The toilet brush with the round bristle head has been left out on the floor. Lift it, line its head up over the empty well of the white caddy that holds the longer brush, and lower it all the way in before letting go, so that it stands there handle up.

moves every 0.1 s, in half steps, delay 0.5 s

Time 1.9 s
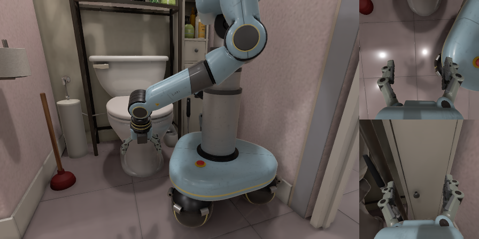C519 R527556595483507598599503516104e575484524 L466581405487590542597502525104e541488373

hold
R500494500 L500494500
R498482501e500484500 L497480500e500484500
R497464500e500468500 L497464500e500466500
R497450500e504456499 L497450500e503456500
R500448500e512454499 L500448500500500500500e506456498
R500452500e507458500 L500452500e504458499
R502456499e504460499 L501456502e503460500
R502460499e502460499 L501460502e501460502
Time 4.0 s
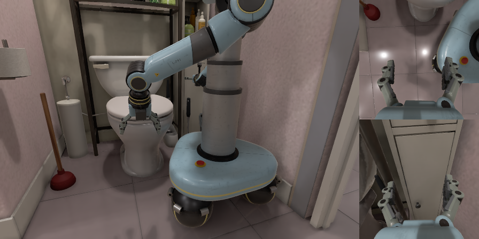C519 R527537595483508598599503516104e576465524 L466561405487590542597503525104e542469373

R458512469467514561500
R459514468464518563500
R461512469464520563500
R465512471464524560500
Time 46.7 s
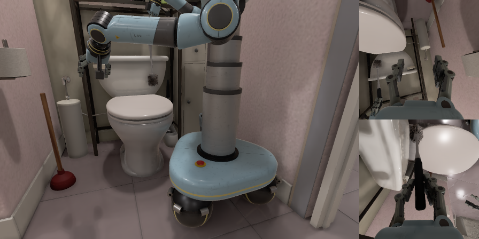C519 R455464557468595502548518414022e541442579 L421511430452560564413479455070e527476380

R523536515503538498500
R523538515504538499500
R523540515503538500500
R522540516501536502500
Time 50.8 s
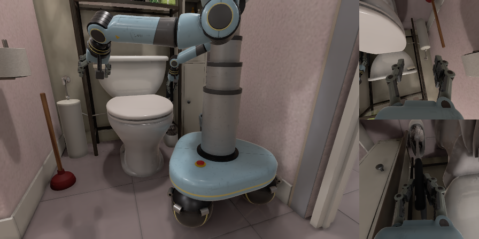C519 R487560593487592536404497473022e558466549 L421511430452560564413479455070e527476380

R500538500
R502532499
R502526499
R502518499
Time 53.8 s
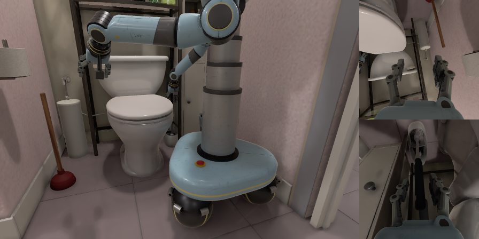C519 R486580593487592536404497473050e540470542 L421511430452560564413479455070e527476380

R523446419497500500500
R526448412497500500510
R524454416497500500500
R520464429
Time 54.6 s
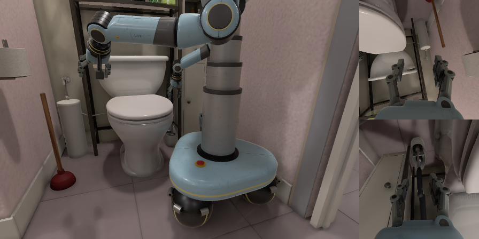C519 R493565571488593534404497473053e563470536 L421511430452560564413479455070e527476380

hold
hold
hold
hold
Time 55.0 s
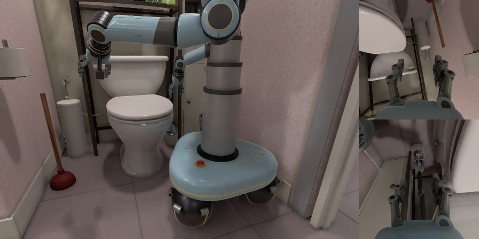C519 R496560561488593534404497473060e571470530 L421511430452560564413479455070e527476380

hold
hold
hold
hold
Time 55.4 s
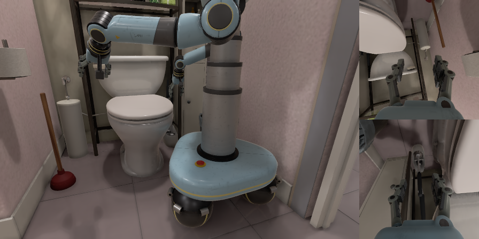C519 R496560561488593533404497473060e571470530 L421511430452560564413479455070e527476380

hold
hold
hold
hold
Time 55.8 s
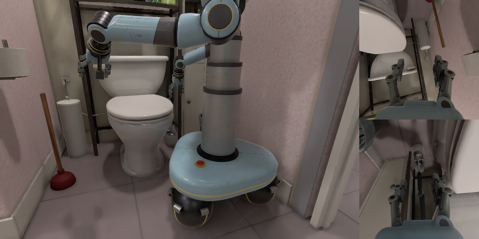C519 R496560561488593533404497473060e571470530 L421511430452560564413479455070e527476380

done
